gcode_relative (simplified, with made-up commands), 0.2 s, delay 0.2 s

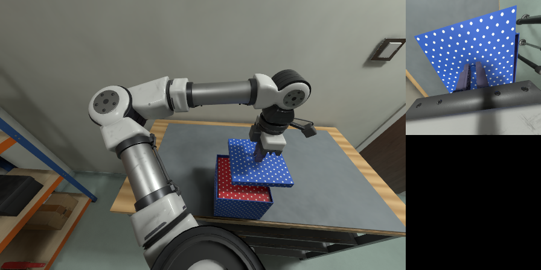R 549 -146 223, 1 0 -100, -100 -1 -1, 13. Base. Camera 252 6 586, 72 6 -69, 8 -100 0

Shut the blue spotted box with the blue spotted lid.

G91 G1 X-10.1 Y16.0 Z-5.9 A0.0 B0.0 C0.0 S0.3
